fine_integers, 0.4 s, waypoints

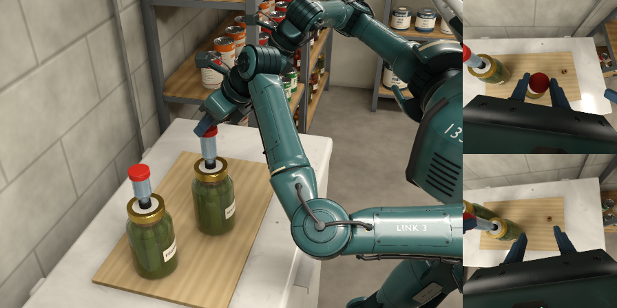R 451 -281 288, 57 -6 -82, -12 -99 -1, 54. L 540 -124 288, 50 -36 -78, -58 -81 0, 40. Base. Camera 465 723 797, 3 -82 -57, -100 0 -5
45072,-28072,28820,29627,-1869,9319,5410,54005,-12390,28849,26574,-8546,9247,3981,0,0,0

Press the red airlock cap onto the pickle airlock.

45067,-28065,28837,29628,-1869,9318,5409,54022,-12382,27576,26571,-8542,9248,27,-5,11,-1
